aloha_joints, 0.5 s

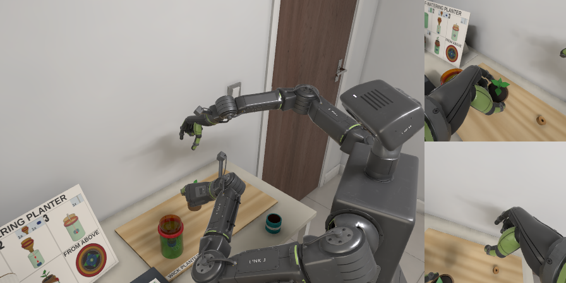R joints 103 34 -99 83 -118 62 -94, 666 -158 291, 22 25 -94, 91 -39 11, 39, tips 15 9 124, 15 84 126, 6 43 74, -10 40 66, -21 39 60. L joints 62 17 -74 100 14 -82 127, 569 -42 167, 39 -55 -73, -81 -59 2, 35, tips 15 -13 125, 15 -82 125, 6 -44 65, -10 -41 58, -22 -41 53. Torso joints 458. Base. Camera 58 805 982, 40 -76 -52, -88 -47 1
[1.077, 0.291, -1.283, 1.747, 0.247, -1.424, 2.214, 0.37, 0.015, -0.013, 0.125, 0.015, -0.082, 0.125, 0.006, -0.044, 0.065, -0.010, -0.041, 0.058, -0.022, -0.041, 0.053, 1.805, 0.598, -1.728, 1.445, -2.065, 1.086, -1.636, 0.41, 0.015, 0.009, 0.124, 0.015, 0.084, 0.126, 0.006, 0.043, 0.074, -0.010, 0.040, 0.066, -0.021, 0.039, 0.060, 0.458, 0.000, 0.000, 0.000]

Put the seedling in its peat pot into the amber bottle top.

[1.136, 0.476, -1.176, 1.909, 0.361, -1.554, 2.203, 0.21, 0.015, -0.021, 0.124, 0.015, -0.075, 0.125, 0.006, -0.045, 0.065, -0.011, -0.042, 0.057, -0.021, -0.041, 0.052, 1.804, 0.598, -1.728, 1.445, -2.065, 1.086, -1.635, 0.41, 0.015, 0.009, 0.125, 0.015, 0.084, 0.126, 0.006, 0.043, 0.074, -0.010, 0.040, 0.066, -0.021, 0.039, 0.060, 0.458, 0.000, 0.000, 0.000]
